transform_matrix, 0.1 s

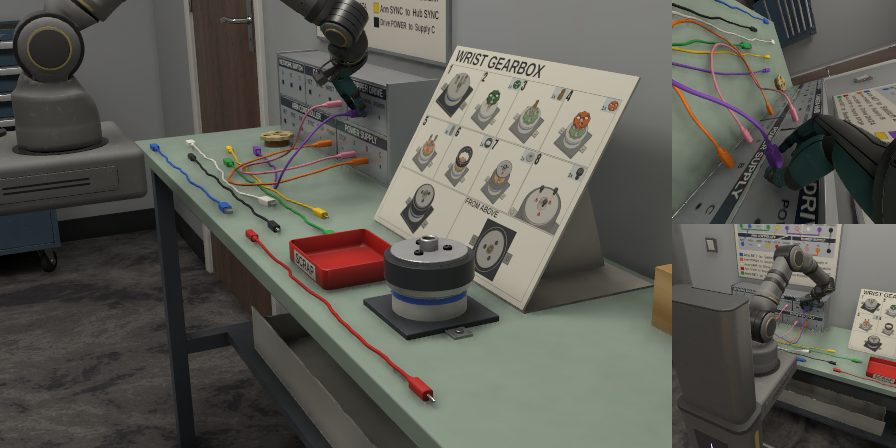R 587 15 933, 43 6 -90, 0 100 7, 15, tips 13 20 104, 13 58 105, 6 37 61. Base. Camera -57 -1496 1224, 35 89 -30, 93 -38 -4
matrix: -0.904 -0.005 0.428 0.587 0.026 0.998 0.065 0.015 -0.428 0.069 -0.901 0.933; gripper: 0.015; thumb: 0.013 0.020 0.104; index: 0.013 0.058 0.105; middle: 0.006 0.037 0.061
base: 0.000 0.000 0.000

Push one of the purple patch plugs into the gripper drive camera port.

matrix: -0.903 -0.005 0.430 0.579 0.020 0.998 0.053 0.016 -0.430 0.057 -0.901 0.931; middle: 0.005 0.037 0.062
